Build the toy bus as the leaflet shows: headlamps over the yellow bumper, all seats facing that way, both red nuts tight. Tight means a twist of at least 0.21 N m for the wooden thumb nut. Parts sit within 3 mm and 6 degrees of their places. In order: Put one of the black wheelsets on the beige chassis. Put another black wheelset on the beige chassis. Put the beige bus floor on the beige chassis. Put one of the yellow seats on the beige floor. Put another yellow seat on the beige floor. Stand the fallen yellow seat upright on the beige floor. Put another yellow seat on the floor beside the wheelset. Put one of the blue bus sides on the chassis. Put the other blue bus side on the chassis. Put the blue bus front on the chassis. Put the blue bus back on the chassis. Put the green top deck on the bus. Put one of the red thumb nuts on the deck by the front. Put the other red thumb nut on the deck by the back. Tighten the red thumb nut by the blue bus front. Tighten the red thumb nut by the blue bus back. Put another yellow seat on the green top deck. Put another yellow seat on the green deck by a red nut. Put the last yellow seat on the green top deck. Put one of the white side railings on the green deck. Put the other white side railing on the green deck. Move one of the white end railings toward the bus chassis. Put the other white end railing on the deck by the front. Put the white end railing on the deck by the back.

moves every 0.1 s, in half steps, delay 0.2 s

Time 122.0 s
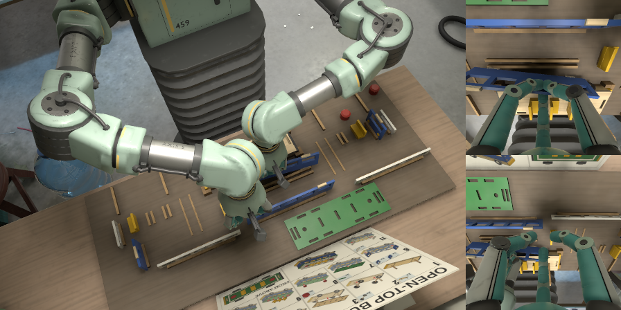C563 R488690310500600500401500513026t500479646i518511646m482511647e421611325 L501705341500600500439500421002t500507646i506497646m489493647e559634380

hold
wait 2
L500488503
L500476503
L496452505
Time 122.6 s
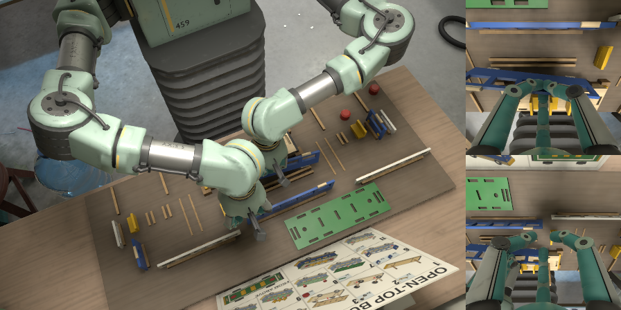C563 R488690310500600500401500513026t500479646i518511646m482511647e421611325 L501703341500600500439500421002t500507646i506497646m489493647e559632379

L491430508
L478410523502496501500
L464398538503494502500
L449396551505492504500
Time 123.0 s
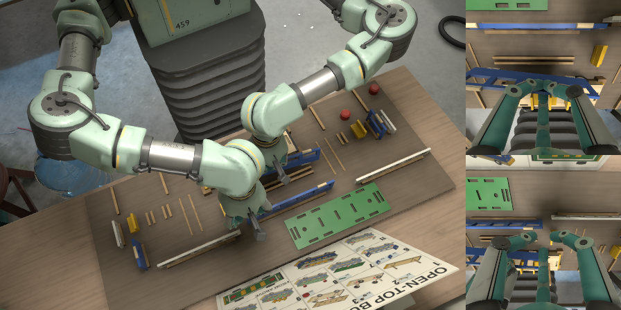C563 R488690310500600500401500513026t500479646i518511646m482511647e421611325 L501698341500600500439500421002t500507646i506497646m489493647e559628380

L440398560505490504500
L431408568505488504500
L427424573505486504500
L431474571505488504500
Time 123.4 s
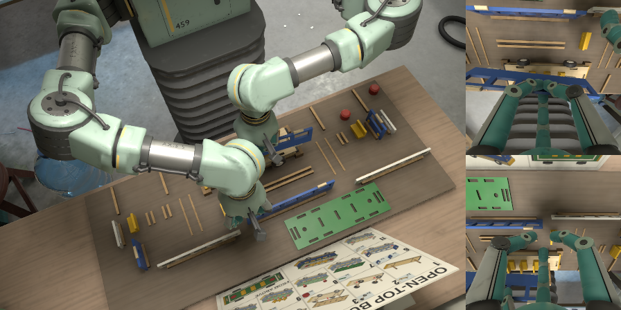C563 R488690310500600500401500513026t500479646i518511646m482511647e421611325 L494682348498600501442500419001t500507646i506497646m489493647e557619379

L441526561505490504500
L459576544505492504500
L475598526
L489598514
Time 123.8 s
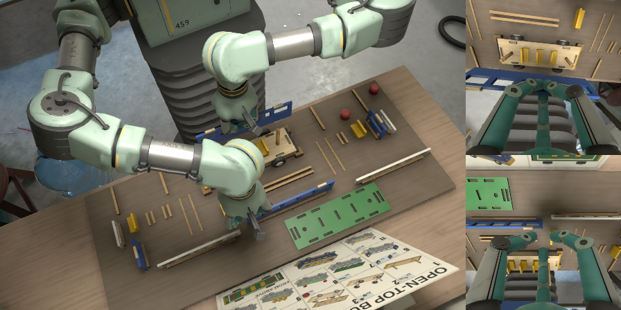C563 R488690310500600500401500513026t500479646i518511646m482511647e421611325 L484675358497600503448501415002t500507646i506497646m489493647e552617376

L495584506m519510489
L499562504
L500540503
L500522503
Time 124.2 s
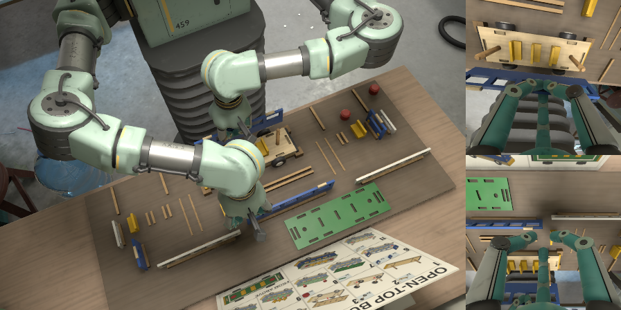C563 R488690310500600500401500513026t500479646i518511646m482511647e421611325 L481690361495600505450502414001t500507646i506497646m489493647e551628375

hold
hold
hold
hold
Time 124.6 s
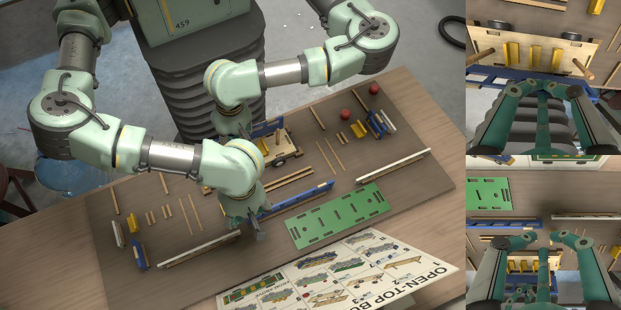C563 R488690310500600500401500513026t500479646i518511646m482511647e421611325 L480696361495600505450502414001t500507646i507497646m490493647e551632375

L500514500503496500500
L501526498504492501500
L501530498504492501500
L500520500
L500512503
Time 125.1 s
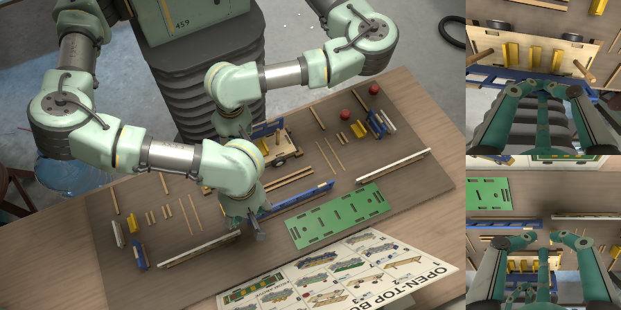C563 R488690310500600500401500513026t500479646i518511646m482511647e421611325 L481698361495600506451503413001t500507646i507497646m490493647e551633375

L500508503500498500500
L500510503
L500510503
Lt499493496i489505493m513509492
